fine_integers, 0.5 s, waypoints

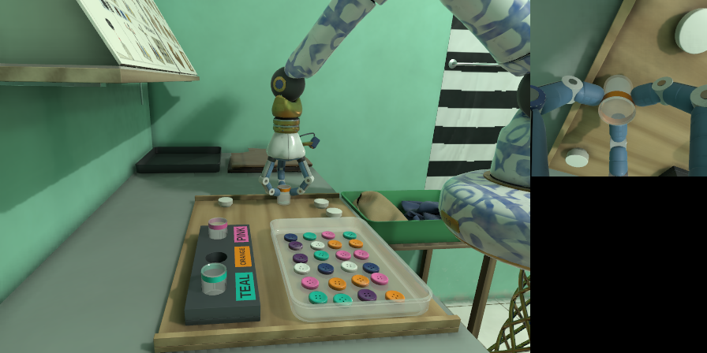R 523 -141 833, 0 0 -100, -10 100 0, 28, tips 0 -24 132, 19 10 132, -18 10 133. Base. Camera 570 592 1092, 0 -96 -28, -100 0 2
52256,-14114,83304,1558,-31373,55,2773,0,-2351,13248,1883,1048,13224,-1796,997,13269,0,0,0

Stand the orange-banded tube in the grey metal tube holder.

53008,-12138,87423,1558,-31373,55,1191,0,-1879,12933,1214,694,12823,-1179,719,12896,3,-2,-1
